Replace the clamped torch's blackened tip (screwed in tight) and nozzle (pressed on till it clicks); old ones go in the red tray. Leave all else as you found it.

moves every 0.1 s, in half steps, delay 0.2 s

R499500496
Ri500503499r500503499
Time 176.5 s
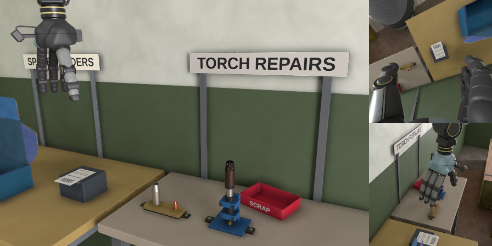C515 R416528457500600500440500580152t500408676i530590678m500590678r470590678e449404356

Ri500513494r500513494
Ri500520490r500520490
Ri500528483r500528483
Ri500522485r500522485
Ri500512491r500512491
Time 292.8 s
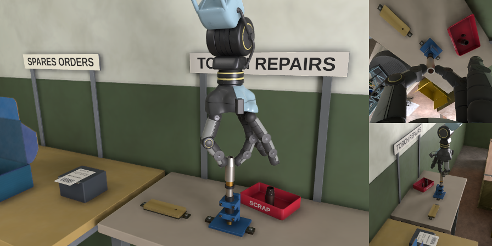C515 R524568427500600500598500521015t500480675i530602674m500519678r470598676e478416357

R499510496t500526488m500460478
R499512496i500506496r500501499
R499514496t500526488m500460478
R497516497
R497518497r500498501
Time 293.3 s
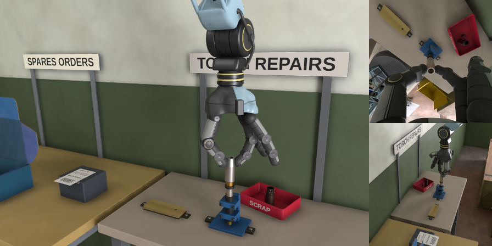C515 R524569427501600500598499521014t500481675i530602674m500518677r470599675e478416357

R500516498
R499518496
R499520496
R499524496
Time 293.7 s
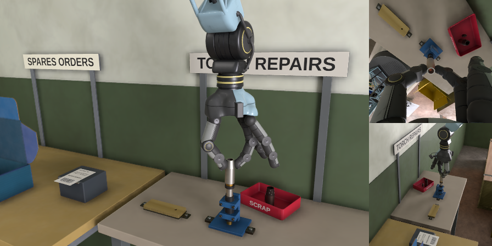C515 R524570427501600500598499521014t500481675i530603674m500519677r470597676e478417358

R499526496
R499526496
R499526496
hold
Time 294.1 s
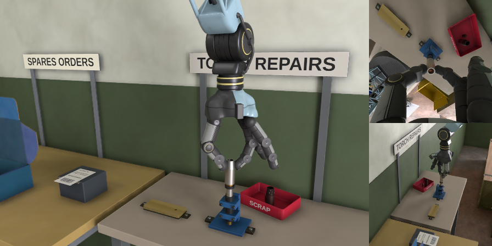C515 R524571427501600500598499521014t500481675i530603674m500519677r470597676e478417358

hold
hold
R499512496
R499506496
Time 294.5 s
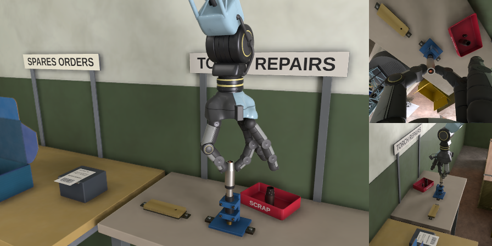C515 R524571427501600500598499521014t500481675i530603674m500518677r470597676e479417359

R499502496
R499500496
R499498496
hold
R499498496
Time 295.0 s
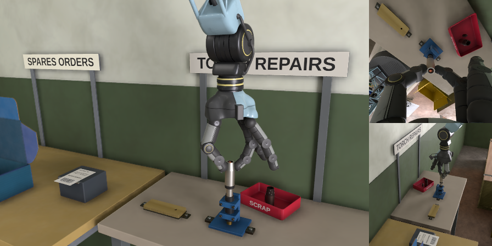C515 R524571427501600500598500521014t500481675i530603674m500518677r470597676e478417358

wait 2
R500500498t500513495i500503498m500478491
Rt500500499i500501500m500499500
Rt500499500m500501500
R499500496
R499494496t500500499
R499486496t500499500m500500499r500502499
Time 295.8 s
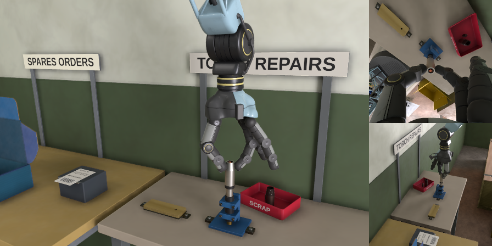C515 R524571427500600500598500521019t500479675i530603674m500521678r470597676e478417358

R500472498t500495500i500505497m500504500r500506497
R500462498t500490501i500513491m500509500r500516491
R500448498t500488501i500515489m500512501r500516490
R499440496t500487500i500510493m500512500r500513491
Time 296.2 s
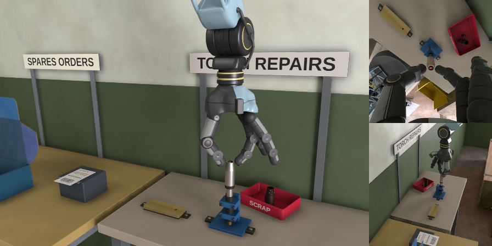C515 R524566427501600500598499521026t500475675i530608670m500524678r470604672e477414356

R499438496t500487500m500512500r500506495
R499444496t500490500i500505496r500507495
R502458498i500507494r500507494
R502470498i500507494
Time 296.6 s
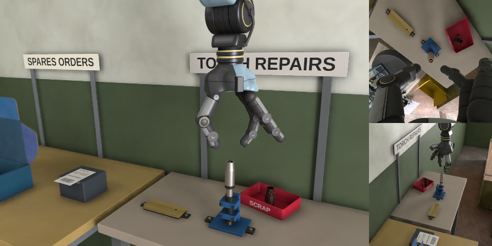C515 R524552427501600500598499521056t500460676i530619662m500539678r470614666e472409351

Rt500498500r500505496
R500496498r500506495
hold
Rr500505496
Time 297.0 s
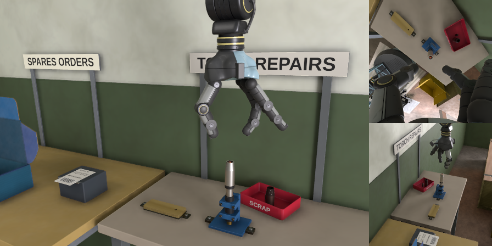C515 R524549427500600500598500521059t500458676i530624657m500540678r470616664e471408349

Rr500505496
Rr500505496
Rr500505495
hold
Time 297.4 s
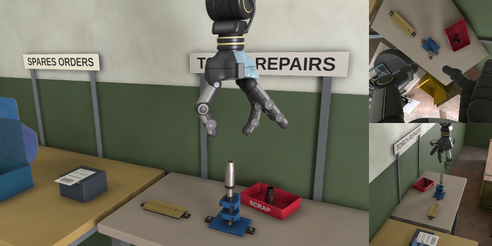C515 R524549427500600500598500521059t500458676i530624657m500540678r470621660e471408349

Rr500504496
Rr500503497
Rr500503497
Rr500503497
Rr500503497
Rr500503497
Rr500506495
hold
Rr500508493
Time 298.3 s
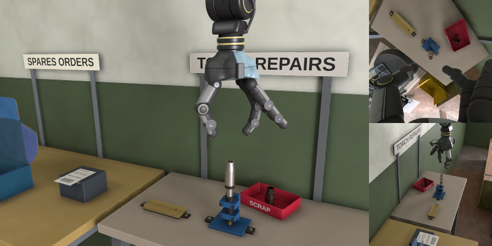C515 R524549427500600500598500521059t500458676i530624657m500540678r470618663e471408349

Rr500503497
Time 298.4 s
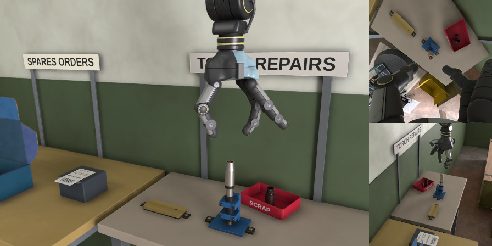C515 R524549427500600500598500521059t500458676i530624657m500540678r470620661e471408349

done
